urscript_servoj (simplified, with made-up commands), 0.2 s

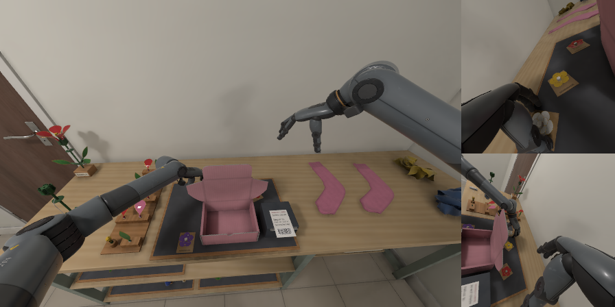R joints 45 82 -18 117 100 -75 1, 538 -241 367, 1 0 -100, 70 71 0, 96, tips 17 -13 122, 29 106 123, 6 107 125, -18 107 121. L joints 48 44 -56 79 75 -46 -12, 658 136 27, -4 -4 -100, -68 74 0, 61, tips 17 -7 124, 27 -86 125, 6 -84 123, -16 -86 121. Torso joints 671. Base. Camera 133 -5 639, 79 -3 -61, -4 -100 0
right: servoj([0.7767, 1.4305, -0.3076, 2.0446, 1.7391, -1.3127, 0.0161])
right: rq_move(0)
right: set_thumb([0.017, -0.013, 0.122])
right: set_index([0.029, 0.106, 0.123])
right: set_middle([0.006, 0.107, 0.125])
right: set_ring([-0.018, 0.107, 0.121])
left: servoj([0.8291, 0.7688, -0.9701, 1.3813, 1.3154, -0.7987, -0.2160])
left: rq_move(94)
left: set_thumb([0.017, -0.007, 0.124])
left: set_index([0.027, -0.086, 0.125])
left: set_middle([0.006, -0.084, 0.123])
left: set_ring([-0.016, -0.086, 0.121])
set_torso([0.671])
set_base([0.000, 0.000, 0.0000])

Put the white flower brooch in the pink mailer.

right: servoj([0.7887, 1.4205, -0.3179, 2.0347, 1.7338, -1.3192, 0.0155])
left: servoj([0.8259, 0.7581, -0.9753, 1.3585, 1.3271, -0.7992, -0.2330])
left: rq_move(90)
left: set_thumb([0.017, -0.008, 0.124])
left: set_middle([0.006, -0.088, 0.125])
set_torso([0.670])
set_base([0.000, 0.000, -0.0002])
